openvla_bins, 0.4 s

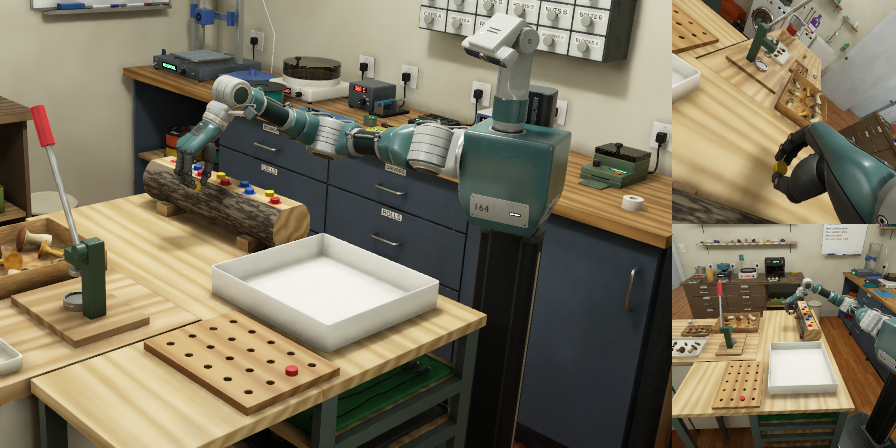R -319 -96 2105, -6 93 35, -75 19 -63, 15, tips 16 32 123, 24 61 125, 7 63 125, -10 41 57, -22 41 52. Base. Camera 800, 6 -94 -34

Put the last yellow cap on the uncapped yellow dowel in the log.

105 96 191 128 133 130 1 128 128 128 128 128 128 128 128 128 128 128 128 128 128 128 128 128 128
